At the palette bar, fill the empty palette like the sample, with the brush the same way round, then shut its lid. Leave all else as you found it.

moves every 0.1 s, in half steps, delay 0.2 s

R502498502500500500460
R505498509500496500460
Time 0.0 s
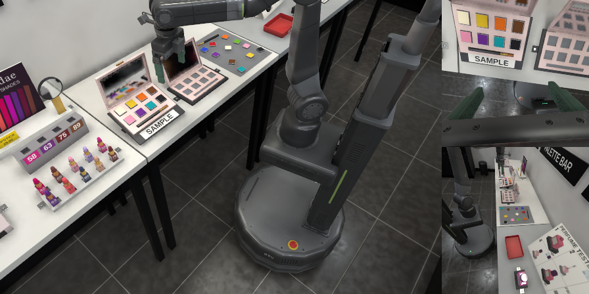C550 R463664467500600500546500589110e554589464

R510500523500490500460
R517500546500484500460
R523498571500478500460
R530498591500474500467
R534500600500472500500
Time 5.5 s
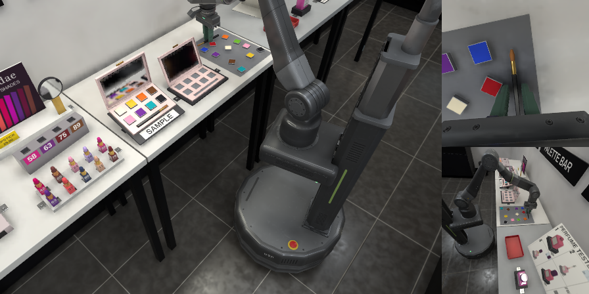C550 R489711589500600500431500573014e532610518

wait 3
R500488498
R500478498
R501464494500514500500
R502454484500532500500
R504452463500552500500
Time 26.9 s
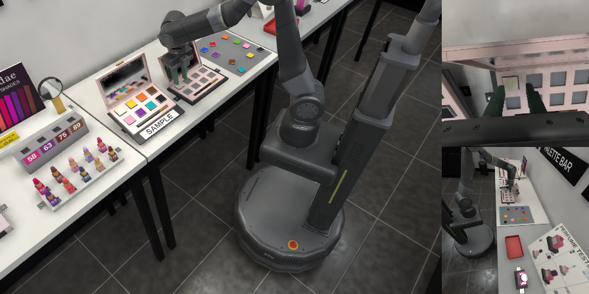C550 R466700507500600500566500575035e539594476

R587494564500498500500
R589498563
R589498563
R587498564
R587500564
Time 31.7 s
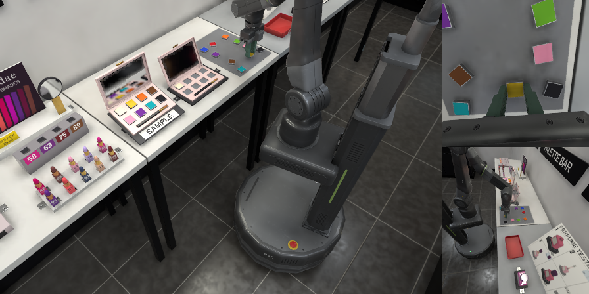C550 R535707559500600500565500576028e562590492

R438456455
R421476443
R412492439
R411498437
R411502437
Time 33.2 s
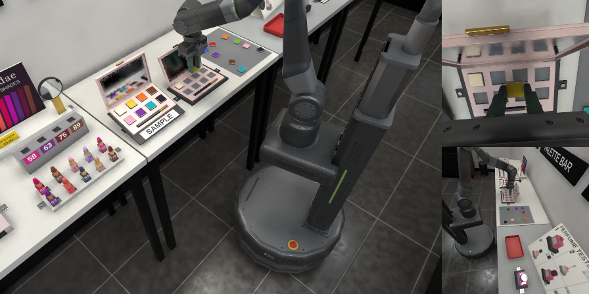C550 R473700515500600501565499576028e543592478

R489520492
R500512498
hold
R502498500
hold
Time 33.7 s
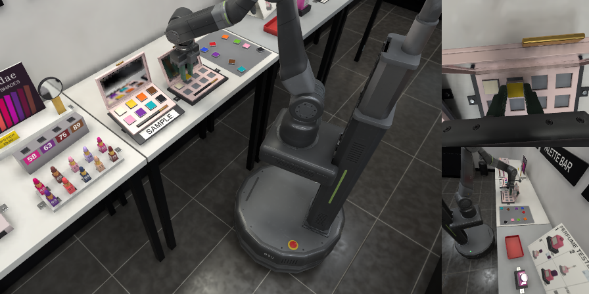C550 R469704512500600500565500576028e539594478

hold
hold
hold
hold
R502498502
hold
R502498500
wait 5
R502506500500502500500
R502514500
R502516500
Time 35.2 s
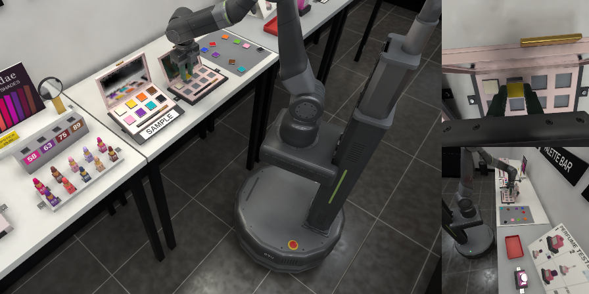C550 R469704512500600500565500576028e539594478

R502510500
hold
hold
hold
hold
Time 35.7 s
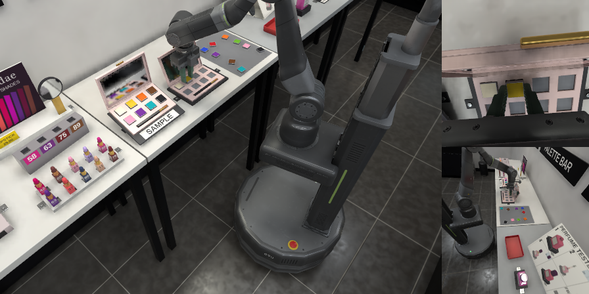C550 R469707512500600500566500575028e537595479

R502498498
hold
hold
R502498500
hold
hold
hold
R500500498
R500500500
R502498502
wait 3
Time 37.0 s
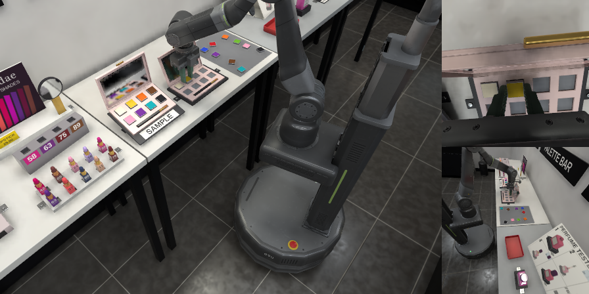C550 R469707512500600500566500575028e537595479

hold
R504498501
R502498500
hold
R500500498
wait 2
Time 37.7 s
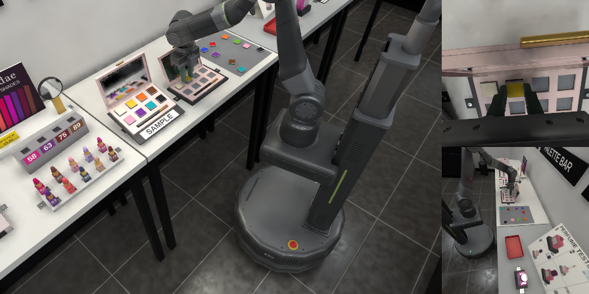C550 R469707512500600500566500575028e537595479

hold
R502506500
R502510500500500500507
R502508500
hold
hold
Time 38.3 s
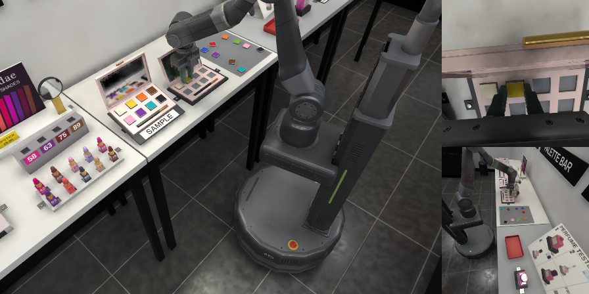C550 R469708512500600500566500575028e536595479

hold
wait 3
R502484500
R505468503
R519454521500498500500
R537452543498496500506
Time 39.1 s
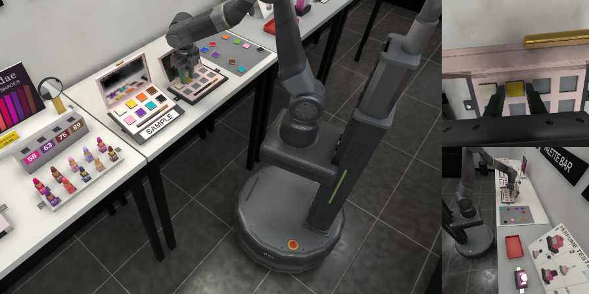C550 R469706512500600500566500575035e538594478

R554466563498492500500
R564484577500490500500
R568494585502490500500
R566498587502490500500
R562500588500488498500
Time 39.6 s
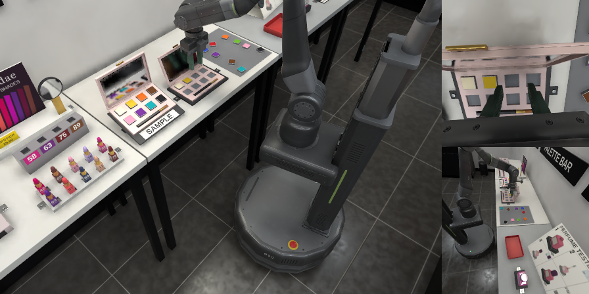C550 R480698525500600499562501579041e546592482

R556500591500488498500
R549500596502490500500
R543498599502490500500
R537498599500488500500
R534500600500488500500
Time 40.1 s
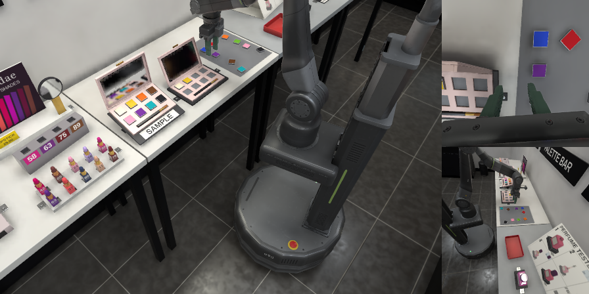C550 R496698552500600500553500585041e548593493

R532500602502490500500
R530500603502490500500
R529502597502490500500
R526506591502490500500
R521514574502492500500
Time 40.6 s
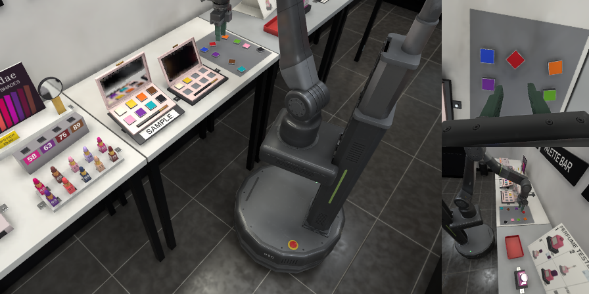C550 R504698580500600499544501590041e545600509

R516522554500494500500
R511524531
R506520513
R500510502
hold
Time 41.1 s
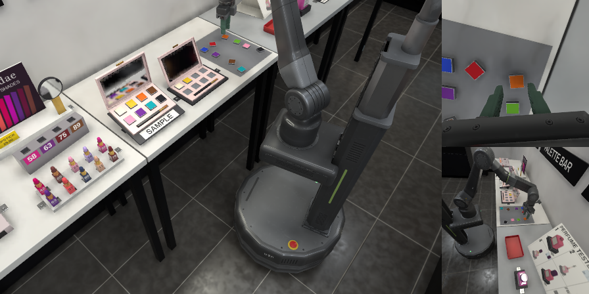C550 R509704596500600499539501592041e543606519

hold
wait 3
R501498496
R501498494
hold
hold
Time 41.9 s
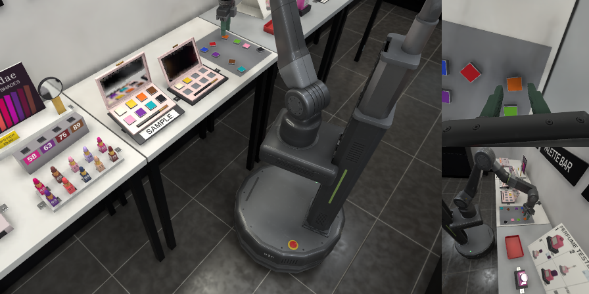C550 R509705596500600500539500592041e543606519

R500498498
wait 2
R502506498
R502516498
R500522498
R500522498
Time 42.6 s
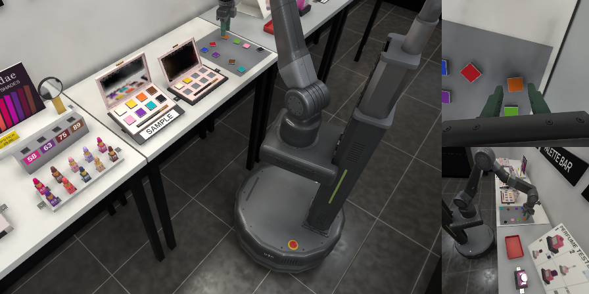C550 R509706595500600500539500592041e542606520

R502516498
R502508498
hold
hold
R500498498502500500485
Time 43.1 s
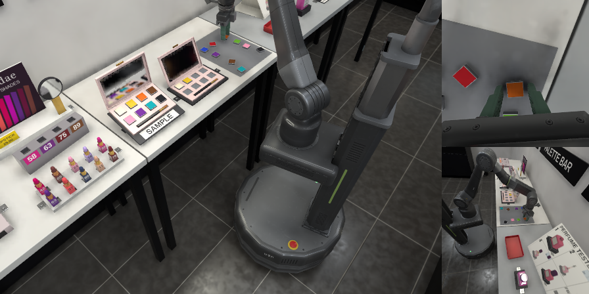C550 R509710596500600499539500592041e541607521

hold
hold
R502498498
hold
hold
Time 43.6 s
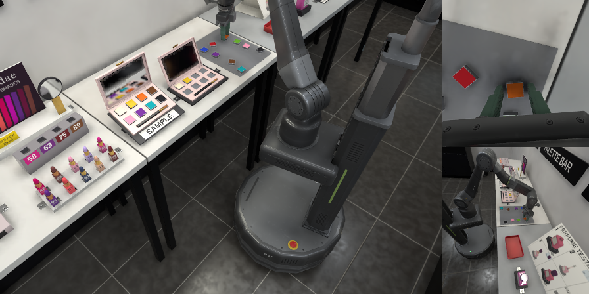C550 R509710596500600500539500592028e541607521

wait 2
R499484496
R499466492
R494448475500502502500
R488442451500506500500
R480454424500508500500
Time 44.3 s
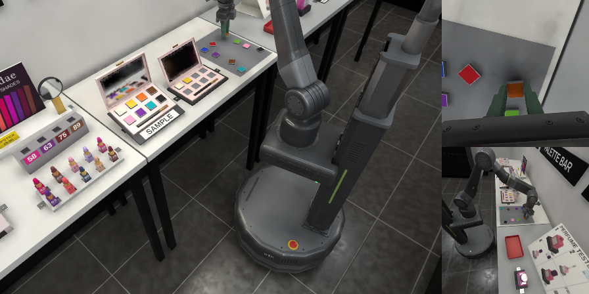C550 R508704594500600500539500592028e543605518

R475476403500510500500
R472490393500512500500
R472496393498514500500
R472498393498512500500
R472500393500512500500
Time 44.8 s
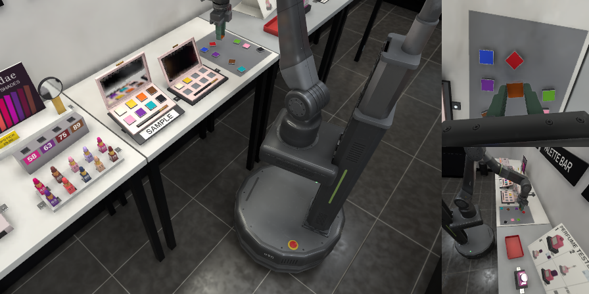C550 R501698569500600500548500588028e546596501

R466498394500512500500
R462498397498512500500
R455498402498512500500
R451500404500512500500
R444502411500512500500
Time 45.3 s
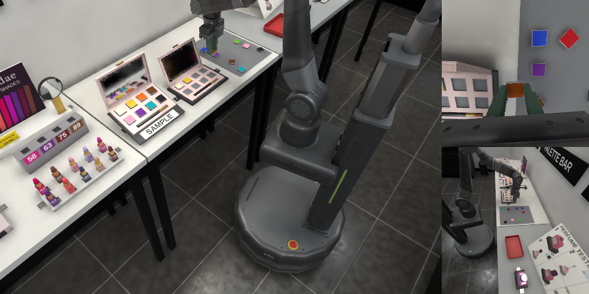C550 R491698542500600500558500582028e549592487

R443504420500512502500
R450512437498510502500
R464520451498506500500
R478524473
R492522487
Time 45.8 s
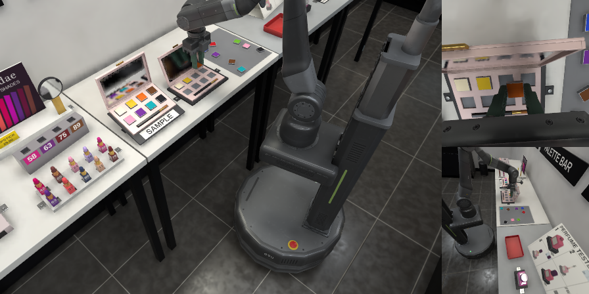C550 R478701522500600500565500576028e544592481

R499512496
hold
hold
hold
hold
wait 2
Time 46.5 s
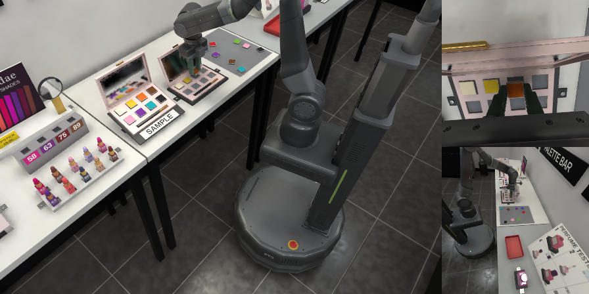C550 R477704521500600500565500576028e542593481

R502500502
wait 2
R502498500
hold
R502500500
R502506500500502500500
R502514500
R500514500
R500508500
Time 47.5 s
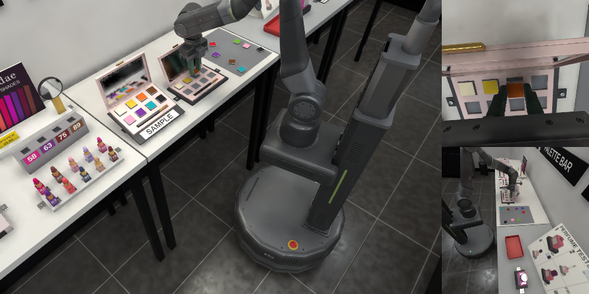C550 R477705521500600500566500575028e541594482

R502502500
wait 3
R500498500
hold
R502498498
hold
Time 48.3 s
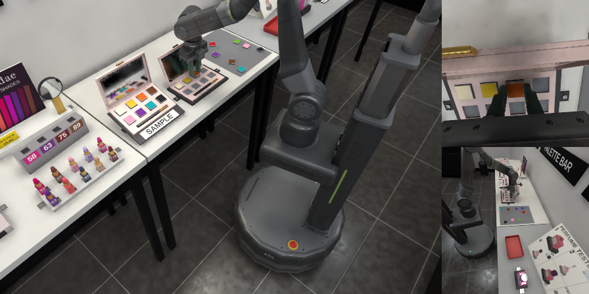C550 R477707521500600500566500575028e540594482

hold
hold
R502506500
R502512500500500500507
R502510500
hold
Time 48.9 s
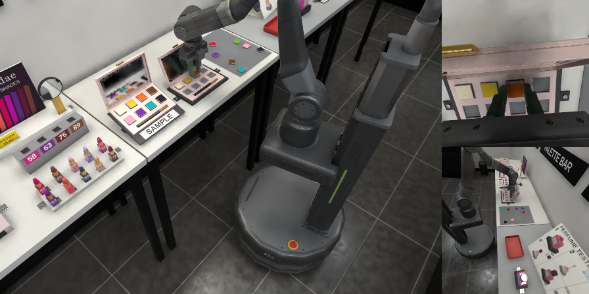C550 R477708521500600500566500575028e540594482

hold
hold
hold
R502488500
R504476501
R515460508500494500500
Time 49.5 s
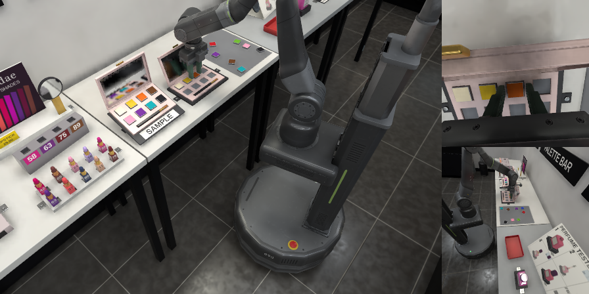C550 R477708521500600500566500575035e540594482

R529452518500486502506
R552460533500478502500
R569476544500472500500
R579488551500468498500
R579496553500468500500
